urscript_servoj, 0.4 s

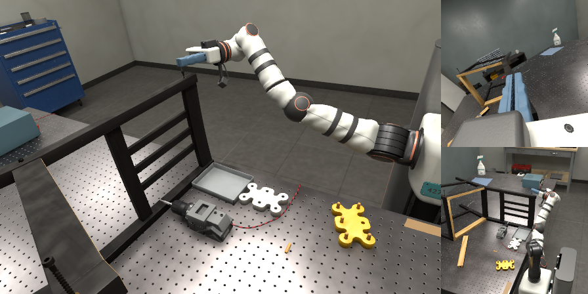R joints 136 65 45 29 -91 -37, 249 -707 372, 94 -35 7, -33 -93 -15, 3. Torso joints 509. Camera 876 -182 627, -68 -47 -56, -51 86 -10
servoj([2.3798, 1.1414, 0.7778, 0.5114, -1.5798, -0.6443])
rq_move(248)
set_torso([0.509])

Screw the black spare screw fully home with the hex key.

servoj([2.1109, 1.2472, 0.9601, 0.7187, -1.5546, -0.5024])
rq_move(255)
